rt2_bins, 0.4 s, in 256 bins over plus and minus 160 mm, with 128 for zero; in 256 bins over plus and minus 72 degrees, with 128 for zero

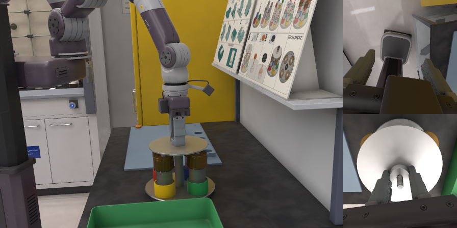R -127 -609 150, 0 1 -100, -86 -50 -1, 35. L 412 4 232, 0 0 -100, 0 -100 0, 94. Base. Camera -1024 -873 442, 93 29 -23, 29 -96 -4

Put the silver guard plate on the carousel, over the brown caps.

0 127 129 127 128 128 128 128 128 128 128 128 128 128 0 128 128 128
